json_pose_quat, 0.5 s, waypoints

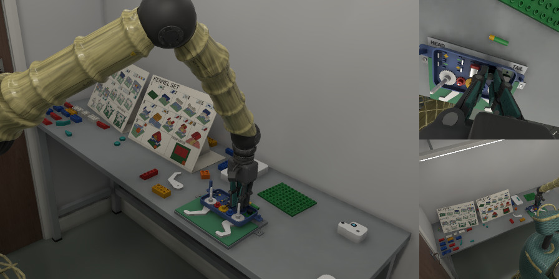R 545 -703 60, 0 1 -100, -32 -95 0, 14. Base. Camera -466 -1082 781, 81 40 -43, 45 -89 3
{"arm": {"position": [0.545, -0.703, 0.060], "rotation": [0.003, -0.987, 0.164, 0.002], "gripper": 0.014}, "base": [0.000, 0.000, 0.000]}

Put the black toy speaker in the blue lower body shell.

{"arm": {"position": [0.545, -0.704, 0.048], "rotation": [0.001, -0.986, 0.165, 0.000], "gripper": 0.008}}
